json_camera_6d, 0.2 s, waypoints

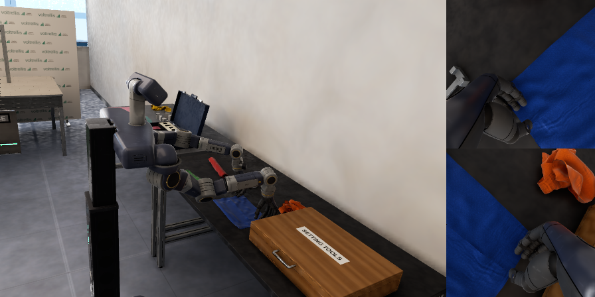R 177 336 1747, -49 87 11, 69 30 66, 24, tips 15 27 124, 21 66 125, 4 66 125, -12 67 121, -28 69 109. L 67 246 1958, -49 87 11, -81 -40 -42, 24, tips 15 -27 124, 21 -66 125, 4 -66 126, -13 -67 122, -28 -69 110. Base. Camera 1799, 8 -93 -35
{"right": {"position": [0.177, 0.336, 1.747], "rotation": [-0.536, -0.398, 0.744, 0.688, 0.305, 0.659], "gripper": 0.024, "thumb": [0.015, 0.027, 0.124], "index": [0.021, 0.066, 0.125], "middle": [0.004, 0.066, 0.125], "ring": [-0.012, 0.067, 0.121], "little": [-0.028, 0.069, 0.109]}, "left": {"position": [0.067, 0.246, 1.958], "rotation": [0.321, 0.295, -0.900, -0.812, -0.404, -0.422], "gripper": 0.024, "thumb": [0.015, -0.027, 0.124], "index": [0.021, -0.066, 0.125], "middle": [0.004, -0.066, 0.126], "ring": [-0.013, -0.067, 0.122], "little": [-0.028, -0.069, 0.110]}, "base": [0.000, 0.000, 0.000]}

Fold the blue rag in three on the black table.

{"right": {"position": [0.186, 0.326, 1.752], "rotation": [-0.523, -0.379, 0.764, 0.759, 0.202, 0.619], "gripper": 0.025, "thumb": [0.015, 0.026, 0.124], "index": [0.021, 0.067, 0.125], "middle": [0.004, 0.067, 0.125], "ring": [-0.012, 0.067, 0.121], "little": [-0.028, 0.069, 0.110]}, "left": {"position": [0.077, 0.237, 1.963], "rotation": [0.337, 0.319, -0.886, -0.860, -0.279, -0.428], "gripper": 0.024, "thumb": [0.015, -0.026, 0.124], "index": [0.021, -0.068, 0.125], "middle": [0.004, -0.067, 0.125], "ring": [-0.012, -0.067, 0.121], "little": [-0.028, -0.069, 0.110]}, "base": [0.000, 0.000, 0.000]}
